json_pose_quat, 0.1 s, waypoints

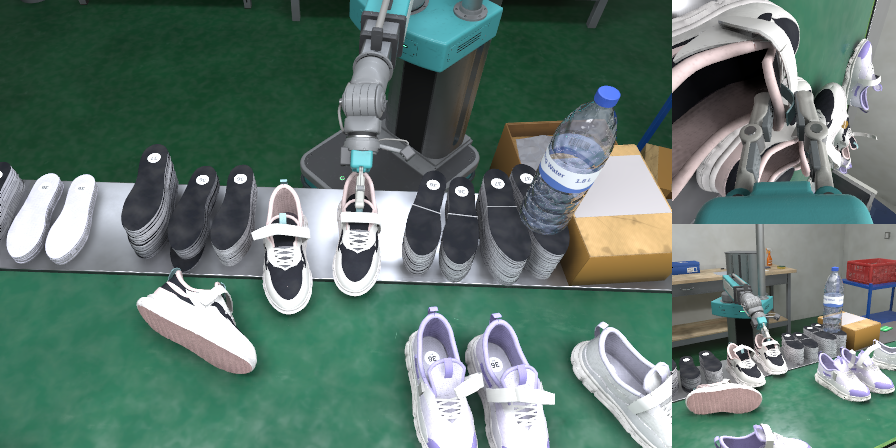R 616 425 924, 56 55 -62, 44 44 78, 15. Camera 1086 860 1732, -40 -43 -81, -73 68 0
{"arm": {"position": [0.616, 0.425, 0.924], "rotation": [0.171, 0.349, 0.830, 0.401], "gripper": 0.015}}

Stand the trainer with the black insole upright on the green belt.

{"arm": {"position": [0.616, 0.425, 0.968], "rotation": [0.170, 0.349, 0.829, 0.403], "gripper": 0.000}}
